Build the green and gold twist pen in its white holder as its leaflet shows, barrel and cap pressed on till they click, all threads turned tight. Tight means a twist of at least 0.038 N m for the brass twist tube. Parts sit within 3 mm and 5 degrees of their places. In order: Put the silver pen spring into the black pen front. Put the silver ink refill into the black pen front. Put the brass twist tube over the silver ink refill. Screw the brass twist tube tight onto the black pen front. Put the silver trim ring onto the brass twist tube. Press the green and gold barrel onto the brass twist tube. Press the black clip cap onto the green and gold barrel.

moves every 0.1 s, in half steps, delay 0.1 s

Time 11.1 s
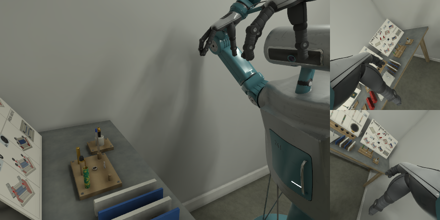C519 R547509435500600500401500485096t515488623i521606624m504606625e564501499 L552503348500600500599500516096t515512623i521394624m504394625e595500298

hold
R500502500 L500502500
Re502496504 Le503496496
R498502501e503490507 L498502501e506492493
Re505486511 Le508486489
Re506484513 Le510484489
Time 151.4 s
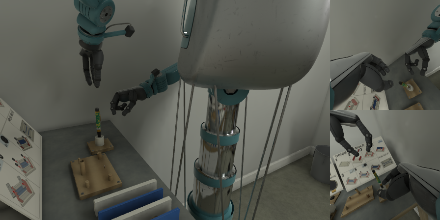C519 R461559411487545412401500514009t515530624i515564625m507543574e545510488 L446531399500600500559500419025t515473624i524433625m506433625e463449314

hold
hold
hold
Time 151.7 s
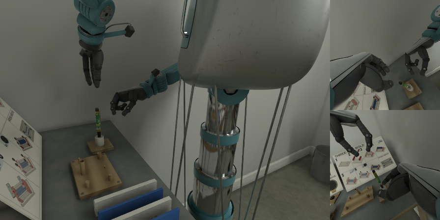C519 R461559411487545412401500514009t515530624i515564625m507543574e546510488 L446531399500600500559500419025t515473624i524433625m506433625e463449314

done
